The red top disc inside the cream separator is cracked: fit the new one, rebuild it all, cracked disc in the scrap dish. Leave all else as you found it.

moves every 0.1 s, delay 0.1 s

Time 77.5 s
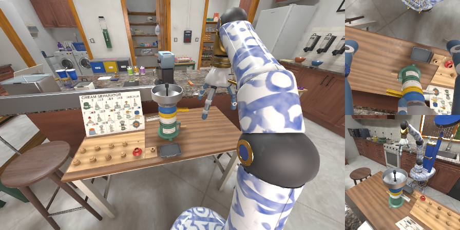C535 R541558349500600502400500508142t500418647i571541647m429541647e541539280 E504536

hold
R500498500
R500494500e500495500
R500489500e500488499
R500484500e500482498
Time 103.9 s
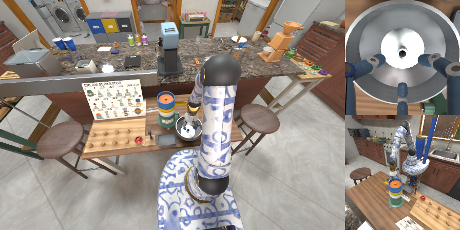C554 R531671358500600501407500536070t500456647i537521647m463521646e531542311 E494554

R500445501t500481500i517510500m483510500
R500445501t500481500i517510500m483510500
R499446502t500482500i517510500m483510500
R496447504t500481500i516510500m484509500
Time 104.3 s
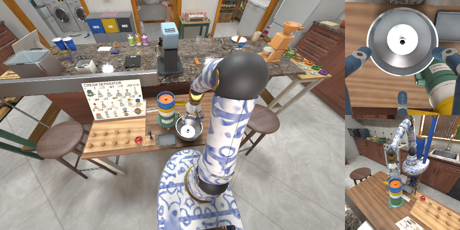C554 R531647358500600501407500536117t500432647i557533647m443533647e533534295 E494554

R491449508t500485500i514508500m486508500
R480456515
R469466522
R460479528t500501500
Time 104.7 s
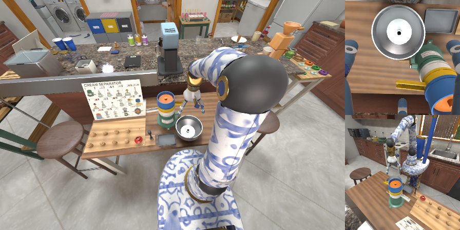C554 R523628364500600500407500536142t500417647i571541647m429541647e532533291 E494554

R456489531t500501500
R454497532e480513531
R455502532
R457506530
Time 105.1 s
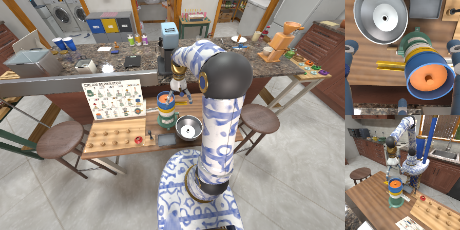C554 R504626377500600499407501536142t500418647i571541647m429541647e524538303 E494554

R461508527
R469508522
R478507515
R489504508
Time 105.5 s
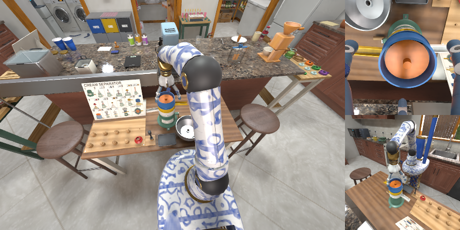C554 R491629386500600499407501536142t500418647i571541647m429541647e518545313 E494554

R496501502
hold
R500500500
hold
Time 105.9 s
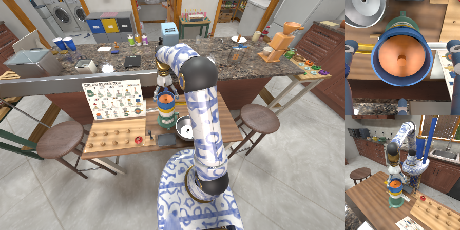C554 R489629387500600500407500536142t500418647i571541647m429541647e517546314 E494554

hold
R500512500t500506500i495497500m505497500
R500524501t500511500i490495500m510494500
R500526501t500512500i491495500m510494500
R500521500t500509499i492495499m509495499
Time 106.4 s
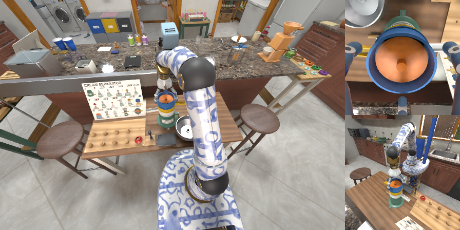C554 R489637387500600500407500536128t500428647i562536647m438536647e516548316 E494554

R500514500t500506499i492495499m509495499
R500508500t500505500i491495500m509495500
Rt500498501i496498500m504497500
Rt500498501i497498501m504497501
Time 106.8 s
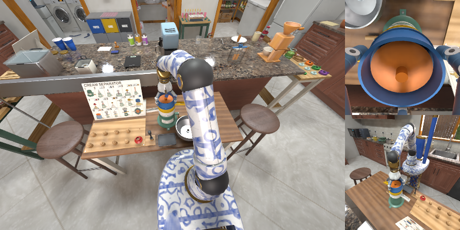C554 R489641387500600500407500536115t500432647i556532647m445532646e516549317 E494554

Rt500506502i488493501m513492501
Rt500515502i478488500m523488500
Rt500517501i476487499m525487499
Rm524487499
Rm524486499
R500496500i476487499
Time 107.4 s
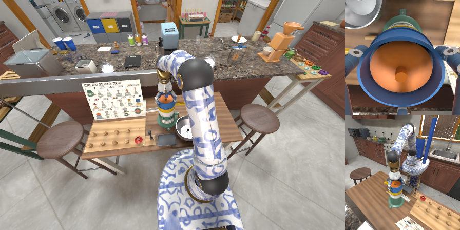C554 R489641387500600500407500536111t500434647i554531647m446531647e516549317 E494554

R500491500
R500486500
R501484500
R504485500
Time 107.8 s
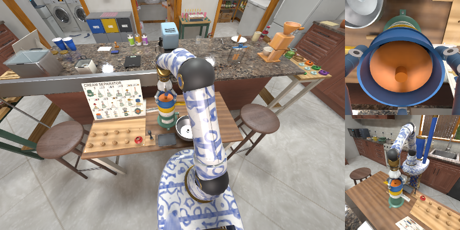C554 R489637387500600500407500536111t500434647i554531647m446531647e516548316 E494554

R510488498
R517491496
R524493495
R531495494
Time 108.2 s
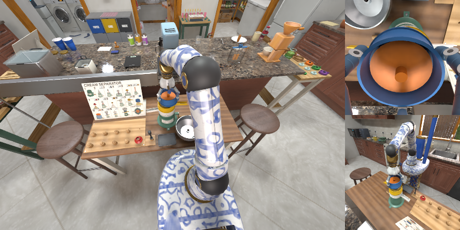C554 R496632386500600500407500536111t500434647i554531647m446531647e520544313 E494554

R535497493
R537499492
R538501492
R538502493
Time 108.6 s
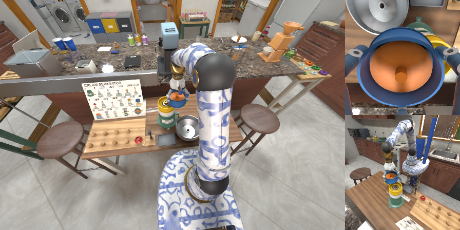C554 R512632383499600500407499536111t500434647i554531647m446531647e526541308 E494554

R537503493
R537505493
R537507492
R536508492
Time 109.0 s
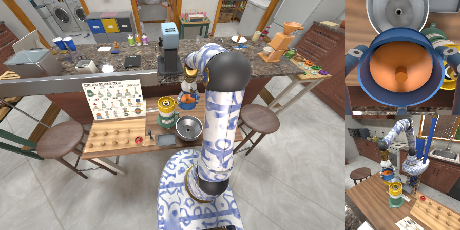C554 R528634380500600500407500536111t500434647i554531647m446531647e532539306 E494554

R535508493
R535510493
R535512493
R535513492
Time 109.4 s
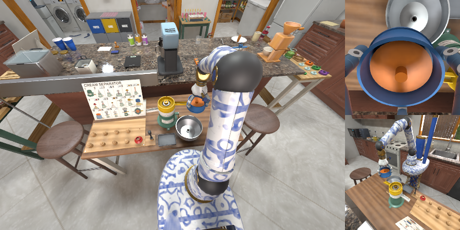C554 R543639377500600500407500536111t500434647i554531647m446531647e536539306 E494554

R534514493
R533516493
R532518493
R531520493
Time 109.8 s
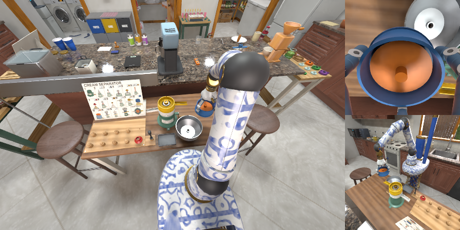C554 R558646374500600500407500536111t500434647i554531647m446531647e541540308 E494554

R530522494
R528523494
R527525494
R524528495
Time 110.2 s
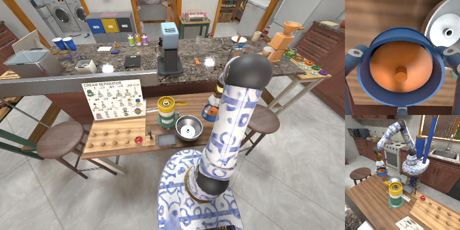C554 R570657371500600500407500536111t500434647i554531647m446531647e547544313 E494554

R522530495e511513516
R519531496e511514516
R516532496e513516516
R514533497i476488499m524487499e513517516
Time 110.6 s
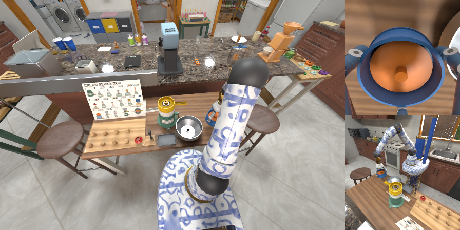C554 R579671370500600500407500536111t500434647i554531647m446531647e553550320 E494554

R510534498e512518516
R507532498e511518515
R504528499e509516513
R502521499e506513510
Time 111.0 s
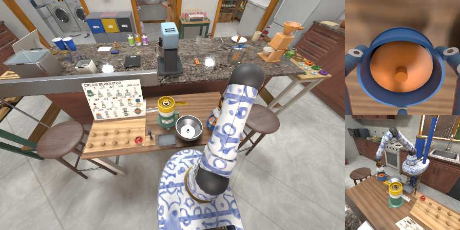C554 R582685369500600499407500536111t500434647i554531647m446531647e557558326 E494554

R501515499e504510507
R500508500e502505504
Re501502501
hold
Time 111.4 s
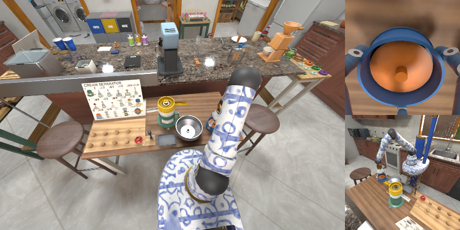C554 R582689369500600500407500536111t500434647i554531647m446531647e559561328 E494554

hold
R500502499
R500506499
R500507499500500501500
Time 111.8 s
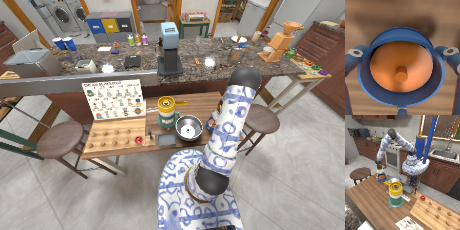C554 R582690369501600500407501536111t500434647i554531647m446531647e559561329 E494554

R500506499
R500505499
R499504500
hold
